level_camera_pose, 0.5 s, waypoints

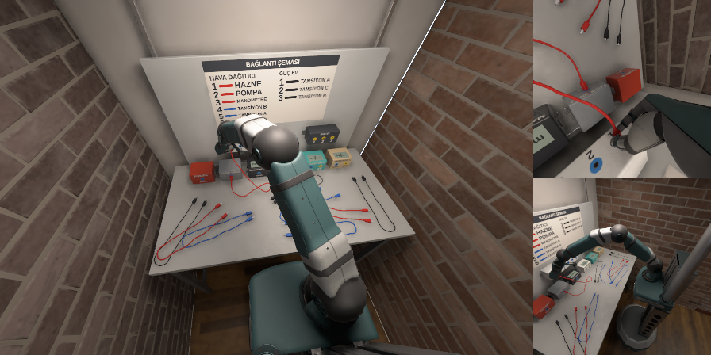R -183 603 693, 29 67 69, -89 45 -7, 2, tips 14 37 125, 16 63 126, 6 45 62. Base. Head -7 50. Camera 811, 0 77 64, 100 0 0
R454651423529567569411545493002t500500500i500500500m500500500 B500500500 E500500

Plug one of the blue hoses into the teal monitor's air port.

R454651423529567569411545493016t500488500i499505499m500499508
